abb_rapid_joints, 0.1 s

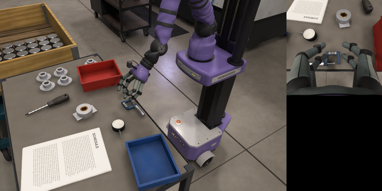R joints -8 28 8 129 -147 24 -112, 590 100 913, 69 1 -72, 2 -100 0, 42, tips 18 -29 147, 18 29 147, -18 28 147, -18 -28 147. Torso joints 524. Camera 908 806 1555, -38 -66 -65, -86 50 0
MoveAbsJ [-8.0,28.1,8.4,129.3,-147.5,24.2,-112.5], vmax, fine, tool0;
g_MoveTo 41.9;
Set_thumb [18.4,-29.2,146.9];
Set_index [18.4,28.7,146.7];
Set_middle [-18.4,28.2,146.9];
Set_ring [-18.4,-28.5,146.9];
Set_torso [524.3];

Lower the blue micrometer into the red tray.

MoveAbsJ [-8.0,28.8,8.7,129.3,-147.7,24.9,-112.1], vmax, fine, tool0;
g_MoveTo 69.5;
Set_thumb [18.4,-45.2,146.9];
Set_index [18.4,45.7,146.7];
Set_middle [-18.4,45.2,146.9];
Set_ring [-18.4,-45.5,146.9];
